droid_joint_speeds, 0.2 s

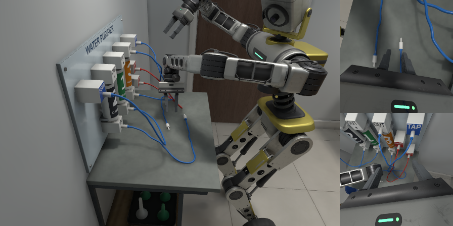R joints 115 60 -77 118 -92 85 47, 454 -203 346, 65 16 -75, 24 -97 0, 82. L joints 96 -9 -111 64 -86 100 156, 462 7 70, 3 48 -87, 100 -8 -1, 30. Torso joints 351. Base. Camera 556 849 616, -9 -83 -55, -100 10 1

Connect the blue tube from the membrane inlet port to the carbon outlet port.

[0.00, 0.00, 0.00, 0.00, 0.00, 0.00, 0.00, 0.25, -0.07, -0.10, 0.01, -0.40, 0.02, 0.01, -0.12, 0.73, 0.000, 0.000, 0.000, 0.00]
